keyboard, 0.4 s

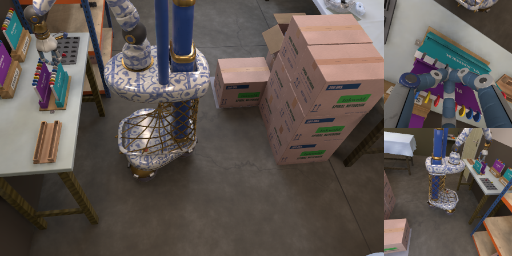R -601 980 1084, 1 100 1, 13 1 -99, 0, tips 0 -8 145, 5 6 144, -5 5 144. Base. Camera 1915, 4 80 59, 100 -6 0

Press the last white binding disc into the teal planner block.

> a1 f13 w2 z37
